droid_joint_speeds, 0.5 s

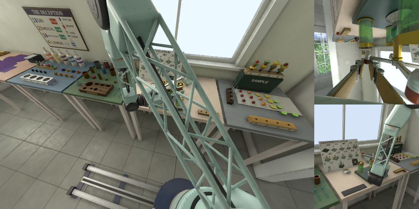R joints -50 50 122 -74 91 3, 628 213 184, 57 -82 -2, 81 56 19, 20. Torso joints 32. Base. Camera 55 229 660, 64 16 -75, 25 -97 0

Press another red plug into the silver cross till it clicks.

[0.00, -0.03, -0.01, -0.02, 0.10, -0.36, 1.00, 0.001, 0.000, 0.000, 0.000]
